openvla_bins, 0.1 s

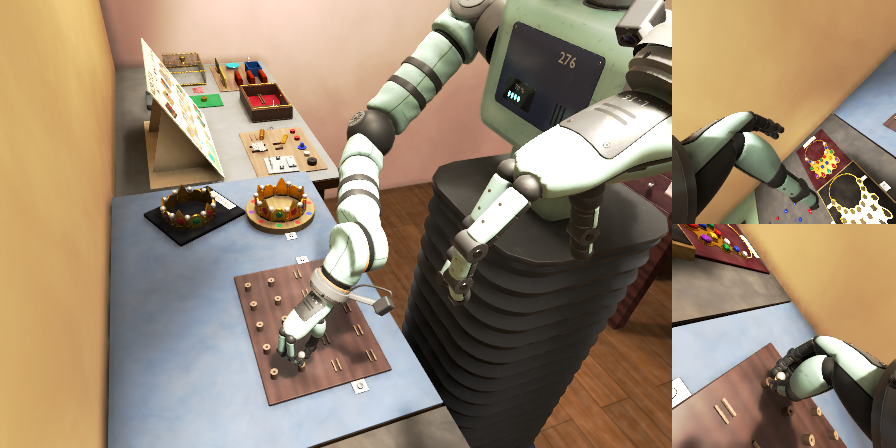R -54 207 730, -6 79 61, -85 28 -45, 2, tips 13 32 104, 20 47 105, 6 46 105. L 117 24 292, -6 79 61, 94 -17 31, 81, tips 13 10 103, 18 -89 104, 3 -90 105. Base. Camera 651, 6 -79 -61

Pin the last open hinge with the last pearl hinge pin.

127 115 125 128 132 131 0 128 128 128 128 128 128 128 128 128 128 128 128 128 128 128 255 128 128 128 128 128 128 128 128 128 128 128 128
